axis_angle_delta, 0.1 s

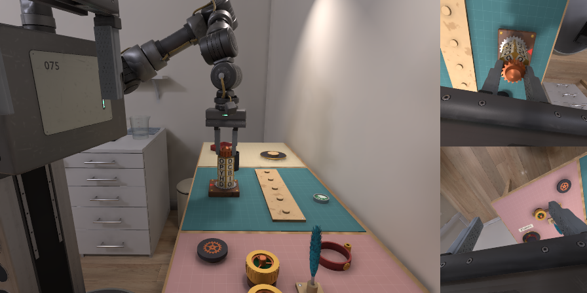R 420 -319 1124, 0 0 -100, 0 100 0, 110. L 451 176 931, 0 0 -100, -99 -12 0, 35. Base. Camera 609 -506 1138, -24 93 -27, 97 25 1

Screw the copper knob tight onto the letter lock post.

right position: 0.1 0.1 0.0
left position: 0.0 0.3 -0.2; rotation: 0.00 0.00 -1.00 29.0; gripper: 2.4
base: 0.0 0.0 0.0
